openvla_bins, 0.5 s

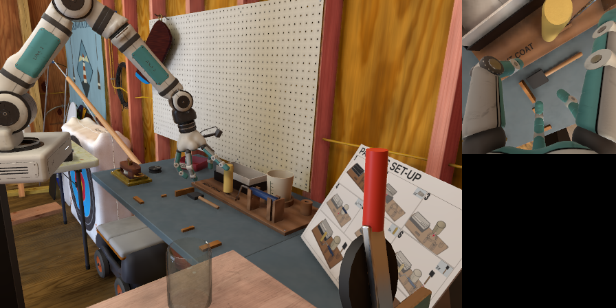R -114 61 1223, 20 93 31, -71 35 -61, 79, tips 0 -54 147, 113 -37 129, 25 35 147, -26 36 147, -109 -35 133. Base. Camera 480, 2 -96 -26

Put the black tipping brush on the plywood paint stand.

117 150 136 117 132 161 99 128 135 127 128 128 128 126 125 128 130 125 128 128 128 128 128 128 128
